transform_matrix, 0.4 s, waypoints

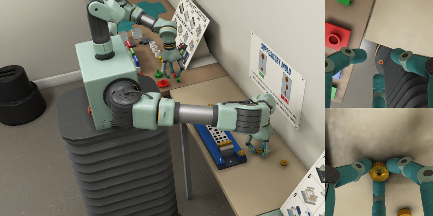R 549 -163 15, 0 0 -100, 91 -41 0, 23, tips 0 -19 147, 17 10 147, -17 10 147. L 357 388 115, 1 0 -100, 78 -63 0, 37, tips 0 27 147, 22 -14 146, -23 -13 146. Base. Camera -49 -1193 1164, 16 78 -61, 96 -28 -10
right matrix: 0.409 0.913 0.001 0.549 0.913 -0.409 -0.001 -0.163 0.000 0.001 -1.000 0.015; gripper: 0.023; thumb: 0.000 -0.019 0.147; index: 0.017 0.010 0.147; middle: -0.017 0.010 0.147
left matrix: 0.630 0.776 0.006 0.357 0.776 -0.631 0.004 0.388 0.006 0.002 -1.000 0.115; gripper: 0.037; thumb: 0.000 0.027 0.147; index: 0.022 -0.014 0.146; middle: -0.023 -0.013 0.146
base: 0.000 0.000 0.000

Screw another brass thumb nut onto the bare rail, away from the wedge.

right matrix: 0.408 0.913 0.002 0.549 0.913 -0.408 -0.001 -0.163 0.000 0.002 -1.000 0.020; gripper: 0.006; thumb: 0.000 -0.010 0.143; index: 0.006 0.004 0.141; middle: -0.005 0.004 0.141
left matrix: 0.630 0.776 0.005 0.356 0.776 -0.630 0.004 0.388 0.007 0.001 -1.000 0.115; thumb: 0.000 0.026 0.146; index: 0.023 -0.014 0.147
